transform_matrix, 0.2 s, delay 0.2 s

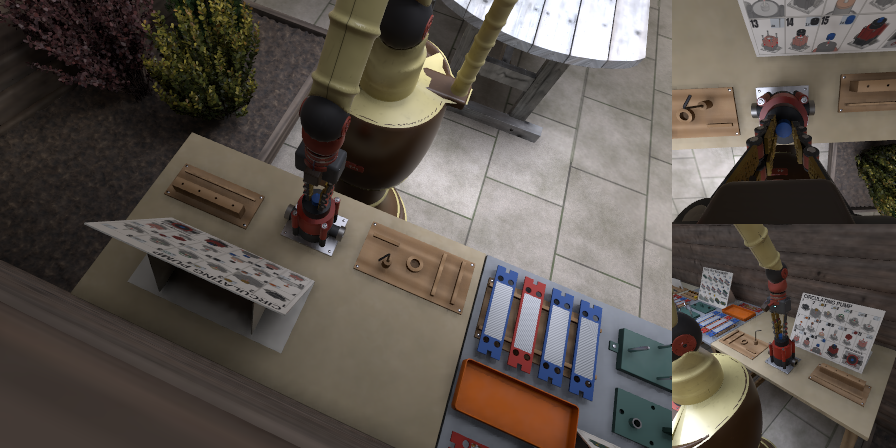R 426 -25 977, 0 -1 -100, 0 -100 1, 24. Base. Camera 827 124 1756, -41 -9 -91, -39 92 8
matrix: 1.000 0.001 0.002 0.426 0.001 -1.000 -0.009 -0.025 0.002 0.009 -1.000 0.977; gripper: 0.024
base: 0.000 0.000 0.000

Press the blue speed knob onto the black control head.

matrix: 1.000 0.001 0.001 0.425 0.001 -1.000 -0.008 -0.024 0.001 0.008 -1.000 0.977; gripper: 0.040
